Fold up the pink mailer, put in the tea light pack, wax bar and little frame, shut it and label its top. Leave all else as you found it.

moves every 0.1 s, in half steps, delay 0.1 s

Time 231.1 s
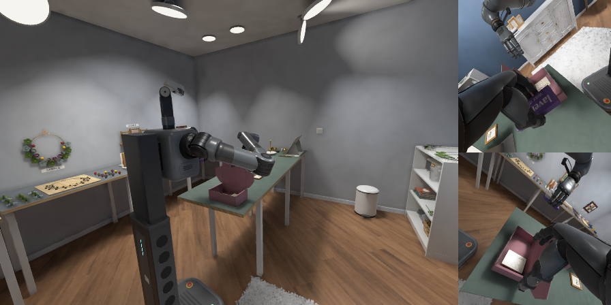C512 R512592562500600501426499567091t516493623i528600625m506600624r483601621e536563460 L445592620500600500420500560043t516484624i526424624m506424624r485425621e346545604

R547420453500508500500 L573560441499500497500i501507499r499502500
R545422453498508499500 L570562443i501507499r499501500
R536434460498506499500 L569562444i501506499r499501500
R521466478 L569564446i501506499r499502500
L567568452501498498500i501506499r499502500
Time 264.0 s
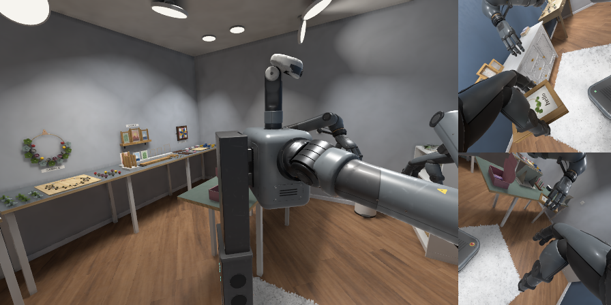C512 R643570391500600500498500600091t516493623i528600625m506600624r483601621e593551311 L636569476499600500481500598086t517503623i528400625m506401625r483401621e562546548

B426506430
B426506431
B428505434
B428505436
B429505436
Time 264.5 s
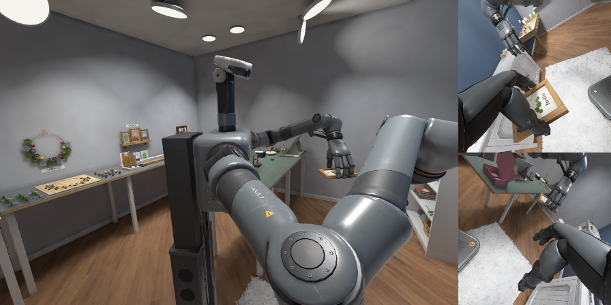C512 R589570359500600500525500597091t516493623i528600625m506600624r483601621e519551296 L605569443499600500508500600086t517503623i528400625m506401625r483401621e555546532

B431504437
Lt499487502i501503501r500502500 B433504439
B435504440
Li501504501 B436504441
B438503445
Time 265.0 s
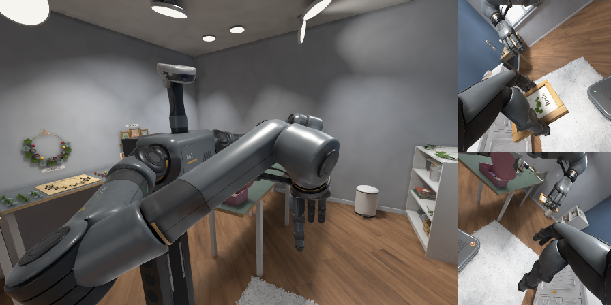C512 R530568346501600500549500587091t516493623i528600625m506600624r483601621e452552301 L566567423501600500533500594086t517503624i529399625m506401625r483401621e545547519

Li501504501r500504501 B442503448
B444503449
B446503449
Lt500487501i501503501r500503500 B449502452
B451502456
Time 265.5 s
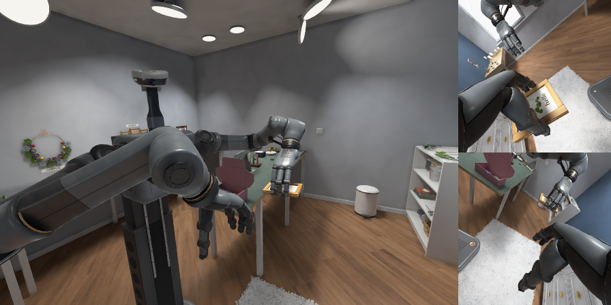C512 R486570344500600500566500575091t516493623i528600625m506600624r483601621e398552319 L538569412500600501552500585086t517503624i528399625m506401625r483401621e534547510

L514504497i501504501r499503500 B454502458
B457501462
B459501465
R505500498 B463501468
B466501468
